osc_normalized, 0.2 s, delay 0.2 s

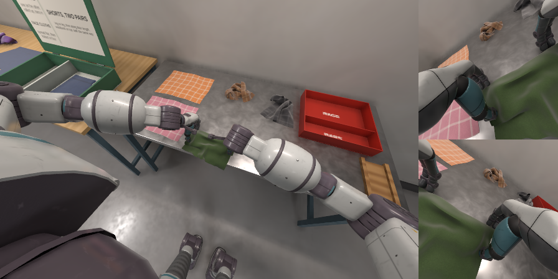R 552 78 22, -3 0 -100, 100 5 -3, 68, tips 21 14 153, 30 102 154, 6 103 155. L 536 297 22, -4 0 -100, -100 -6 4, 68, tips 21 -14 153, 30 -102 154, 6 -102 154. Base. Head 24 57. Camera 155 28 671, 49 22 -84, 41 -91 0

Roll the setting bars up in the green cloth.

[-0.004, 0.009, -0.014, 0.000, 0.000, 0.000, -0.14, 0.000, 0.000, 0.000, 0.000, 0.000, 0.000, 0.000, 0.000, 0.000, 0.000, -0.010, -0.008, -0.004, -0.009, 0.000, -0.15, 0.000, 0.000, 0.000, 0.000, 0.000, 0.000, 0.000, 0.000, 0.000, 0.000, 0.000, 0.000, 0.000, 0.000]
